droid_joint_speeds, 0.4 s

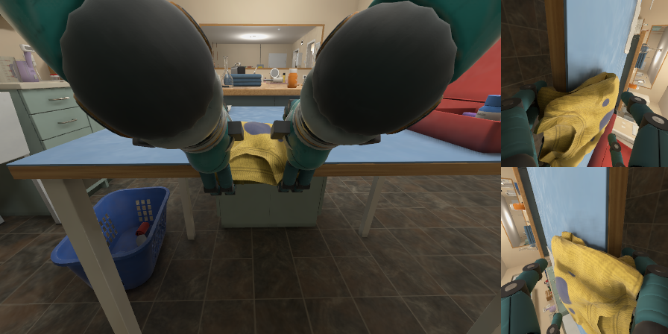R joints 121 43 -115 130 -162 90 133, 524 -67 11, 86 4 -51, -51 2 -86, 110, tips 0 -65 145, 12 63 147, -12 63 147. L joints 121 39 -114 130 -160 93 135, 511 45 13, 86 -5 -50, 50 3 86, 110, tips 0 64 145, 12 -63 147, -12 -63 147. Torso joints 372. Base. Head 0 24. Camera 186 0 129, 91 0 -41, 0 -100 0

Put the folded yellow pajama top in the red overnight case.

[0.03, 0.02, 0.03, 0.07, 0.04, 0.04, -0.01, 0.12, 0.000, 0.000, 0.000, 0.000, 0.000, 0.000, 0.000, 0.000, 0.000, 0.03, 0.02, 0.03, 0.05, 0.05, 0.03, -0.01, 0.13, 0.000, 0.000, 0.000, 0.000, 0.000, 0.000, 0.000, 0.000, 0.000, 0.000, 0.000, 0.000, 0.000, 0.00, 0.00]
